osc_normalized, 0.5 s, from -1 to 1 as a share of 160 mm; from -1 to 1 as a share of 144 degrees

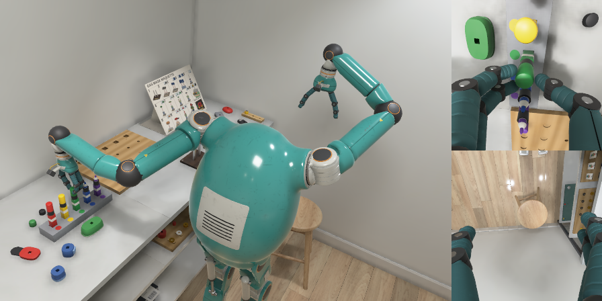R 361 -89 1233, 0 0 -100, 0 100 0, 126, tips 0 -75 146, 12 74 147, -12 74 147. L -337 594 923, 3 -6 -100, -3 100 -7, 20, tips 0 19 145, 12 -19 146, -12 -17 147. Base. Camera -1047 -434 1896, 74 39 -55, 52 -85 9

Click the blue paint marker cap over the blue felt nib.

[0.000, 0.000, 0.000, 0.000, 0.000, 0.000, -1.00, 0.000, 0.000, 0.000, 0.000, 0.000, 0.000, 0.000, 0.000, 0.000, 0.281, 0.006, 0.216, 0.000, 0.000, 0.000, 0.53, 0.000, 0.018, 0.001, 0.000, -0.011, 0.000, 0.000, -0.024, -0.003, 0.000, 0.000, 0.000]
